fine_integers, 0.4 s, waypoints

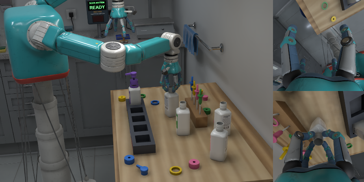R 524 -428 145, 0 0 -100, -4 100 0, 29, tips 0 -21 123, 22 0 124, 0 22 124, -22 0 124. L 416 -55 334, 0 0 -100, 0 -100 0, 126, tips 0 73 123, 73 0 123, 0 -73 123, -73 0 123. Base. Camera -89 -1730 730, 30 87 -38, 94 -34 -5
52416,-42827,14534,-654,31406,21,2947,0,-2135,12308,2151,0,12359,0,2152,12359,-2152,0,12360,41619,-5455,33398,31414,9,-24,12610,0,7273,12311,7279,0,12309,0,-7279,12309,-7281,0,12308,0,0,0

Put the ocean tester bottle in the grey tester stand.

52437,-42768,14481,-659,31398,19,817,0,-1312,11956,815,0,11819,0,815,11819,-821,0,11821,41616,-5446,33401,31414,10,-6,12610,0,7273,12311,7279,0,12309,0,-7279,12309,-7281,0,12308,0,0,0
